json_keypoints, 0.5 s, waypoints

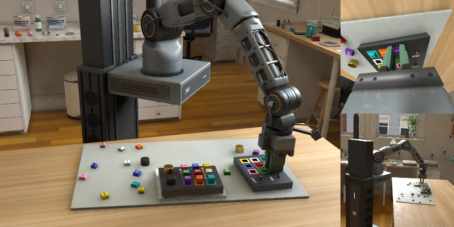R 530 -272 844, 0 0 -100, 58 -81 0, 14. Base. Camera 664 -1268 1392, -38 84 -38, 91 41 1
{"arm": {"points": [530.6, -272.4, 964.0, 520.4, -258.5, 844.0, 540.3, -286.5, 844.0]}, "base": [0.0, 0.0, 0.000]}

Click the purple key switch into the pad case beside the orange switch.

{"arm": {"points": [530.2, -272.2, 957.0, 524.4, -264.2, 836.9, 536.1, -280.8, 837.0]}}
